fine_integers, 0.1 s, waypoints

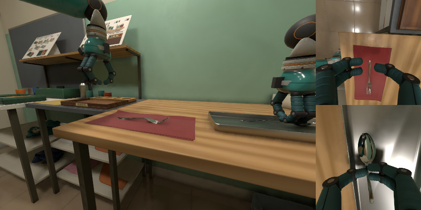R 587 -238 17, 10 -6 -99, -99 0 -10, 1, tips 0 -11 130, 12 6 128, -12 7 131. L 476 344 124, 0 1 -100, 100 -1 0, 22, tips 0 20 129, 12 -19 131, -12 -19 131. Base. Camera 176 30 122, 93 31 -18, 32 -95 0
58652,-23795,1672,-21942,21930,-1770,71,0,-1144,12984,1152,607,12845,-1152,668,13074,47637,34410,12425,-22267,-22138,-100,2222,0,2026,12941,1152,-1907,13057,-1151,-1907,13057,0,0,0

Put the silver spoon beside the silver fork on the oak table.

58759,-23810,1484,-21979,21911,-1727,34,0,-736,12768,1152,657,12931,-1152,463,12954,47642,34495,12417,-22265,-22136,-98,2164,0,2080,12915,1151,-1936,13070,-1151,-1935,13070,10,25,0
